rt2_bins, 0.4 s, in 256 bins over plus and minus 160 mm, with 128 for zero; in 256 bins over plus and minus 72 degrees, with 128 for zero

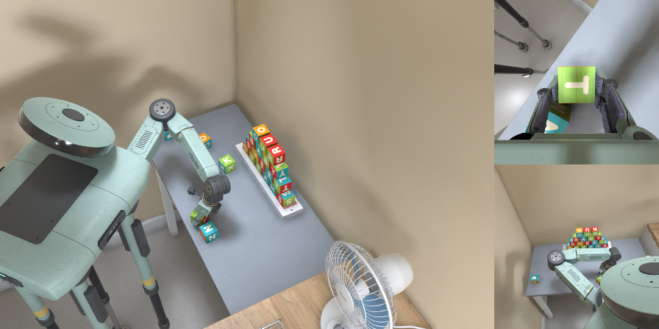R 404 -195 36, 3 37 -93, 100 -6 0, 50. Camera -559 -819 1620, 60 27 -75, 39 -92 -1

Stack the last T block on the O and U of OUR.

0 150 119 179 128 128 152 166
